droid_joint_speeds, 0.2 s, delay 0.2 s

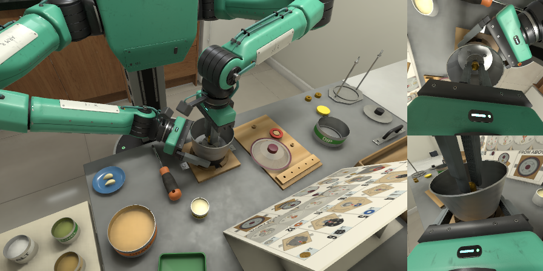R joints 91 39 -120 123 -26 -37 -67, 558 1 43, 62 74 -25, 77 -64 0, 103. L joints 104 18 -101 95 103 -82 167, 560 1 97, 0 0 -100, -100 -3 0, 17. Torso joints 541. Base. Camera 906 -230 550, -58 35 -74, 46 89 6

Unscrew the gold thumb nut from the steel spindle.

[0.00, -0.01, 0.00, 0.00, 0.01, 0.00, -0.01, 0.15, 0.89, -0.34, -1.14, 0.02, 0.94, 0.94, 0.05, 1.00, 0.000, 0.000, 0.000, 0.00]
